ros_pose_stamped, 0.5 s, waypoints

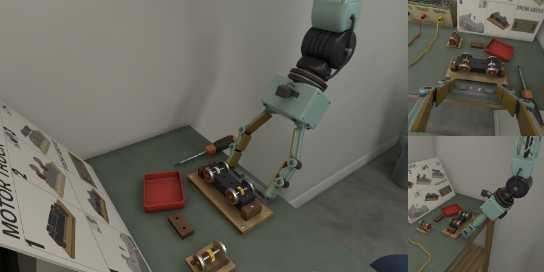R 582 -431 32, 57 0 -82, -1 -100 0, 125. Camera 976 -64 477, -48 -69 -54, -82 57 0
pose: {position: {x: 0.5820, y: -0.4308, z: 0.0322}, orientation: {x: 0.954, y: -0.004, z: 0.301, w: 0.001}}
gripper: {position: 0.1250}

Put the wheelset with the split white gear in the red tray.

pose: {position: {x: 0.5834, y: -0.4320, z: 0.0583}, orientation: {x: 0.954, y: -0.004, z: 0.301, w: 0.001}}
gripper: {position: 0.1249}
